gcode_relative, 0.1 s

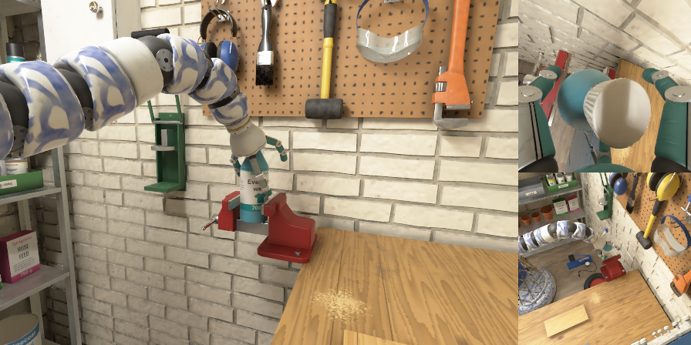R 880 250 1050, 56 28 -78, 55 -83 9, 124, tips 0 -75 146, 58 34 147, -59 34 147. Camera 559 -383 1171, 43 89 -17, 90 -43 2

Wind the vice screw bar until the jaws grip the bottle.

G91 G1 X0.0 Y0.0 Z0.0 A0.0 B0.0 C0.0 S119.7
